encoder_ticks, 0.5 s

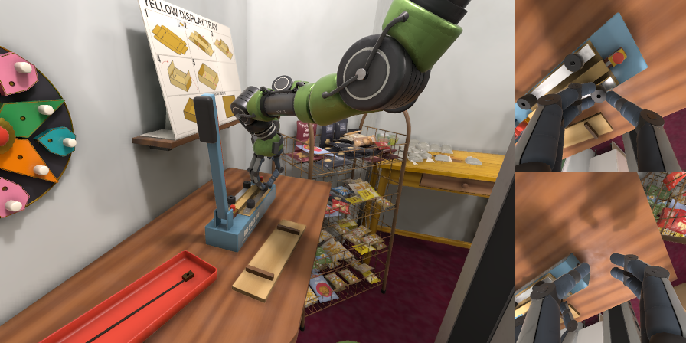R joints 13 6 89 38 -84 106, 529 -252 117, 0 0 -100, -48 -88 0, 29, tips 0 -23 145, 12 22 147, -12 22 147. L joints -32 23 60 36 -90 78, 484 -99 85, 5 4 -100, -67 -74 -6, 14, tips 0 16 145, 12 -15 146, -12 -15 146. Torso joints 826. Base. Camera 274 569 382, 31 -88 -35, -94 -34 2
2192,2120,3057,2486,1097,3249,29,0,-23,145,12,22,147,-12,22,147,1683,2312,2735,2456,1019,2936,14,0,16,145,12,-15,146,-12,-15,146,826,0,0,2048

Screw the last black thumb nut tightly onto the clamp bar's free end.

2192,2120,3057,2486,1096,3250,28,0,-23,145,12,23,147,-12,22,147,1635,2442,2520,2168,777,2246,0,0,6,141,12,-8,143,-12,-8,144,826,0,0,2048
